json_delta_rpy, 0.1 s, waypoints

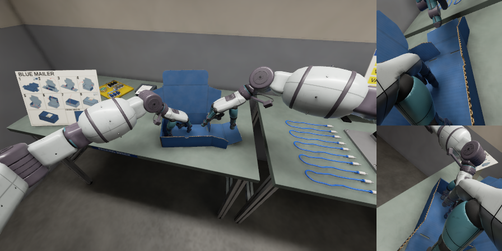R 673 -140 128, 0 10 -99, 0 99 10, 79, tips 24 -9 153, 22 127 154, 8 54 93. L 721 44 22, 0 0 -100, -38 92 -1, 52, tips 22 -8 153, 22 -107 155, 9 -54 93. Base. Camera 200 1 583, 72 0 -70, 0 -100 0

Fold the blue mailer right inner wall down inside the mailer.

{"right": {"position": {"x": 1.8, "y": 0.5, "z": -1.8}, "rotation": {"roll": 0.0, "pitch": 0.2, "yaw": 0.0}, "grip": 0.72, "thumb": {"thumb_x": -2.6, "thumb_y": -5.0, "thumb_z": -1.4}, "index": {"index_x": -0.2, "index_y": 2.6, "index_z": -1.0}, "middle": {"middle_x": 0.0, "middle_y": 0.1, "middle_z": -0.3}}, "left": {"position": {"x": -0.2, "y": 1.2, "z": -17.8}, "rotation": {"roll": 1.4, "pitch": 0.8, "yaw": 0.1}, "grip": 0.47, "thumb": {"thumb_x": 0.7, "thumb_y": -0.5, "thumb_z": 0.2}, "index": {"index_x": 0.0, "index_y": -9.1, "index_z": -0.1}, "middle": {"middle_x": 0.0, "middle_y": -0.5, "middle_z": -0.6}}, "base": {"forward": 0.0, "left": -0.1, "turn_left": -0.1}}
